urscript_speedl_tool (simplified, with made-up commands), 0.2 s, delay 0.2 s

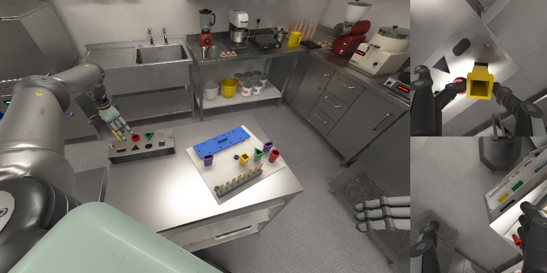R 414 385 82, 0 100 0, -90 0 43, 126, tips 0 -75 145, 23 74 147, 0 74 147, -23 74 147. L -455 601 600, 2 100 -3, -84 3 54, 35, tips 0 28 145, 23 -85 143, 0 -24 146, -23 -87 141. Base. Head 25 47. Camera 752, 0 74 68, 100 0 0

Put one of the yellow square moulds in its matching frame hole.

right: speedl(in_tool([0.000, 0.000, 0.000, 0.00, 0.00, 0.00]), a=5)
right: rq_move(0)
right: set_thumb([0.000, 0.000, 0.000])
right: set_index([0.000, 0.000, 0.000])
right: set_middle([0.000, 0.000, 0.000])
right: set_ring([0.000, 0.000, 0.000])
left: speedl(in_tool([-0.001, 0.005, 0.075, -0.02, 0.02, 0.00]), a=5)
left: rq_move(215)
left: set_thumb([0.000, 0.000, 0.000])
left: set_index([0.000, 0.000, 0.000])
left: set_middle([0.000, 0.000, 0.000])
left: set_ring([0.000, 0.000, 0.000])
set_base([0.000, 0.000, 0.00])
set_head([0.00, 0.00])
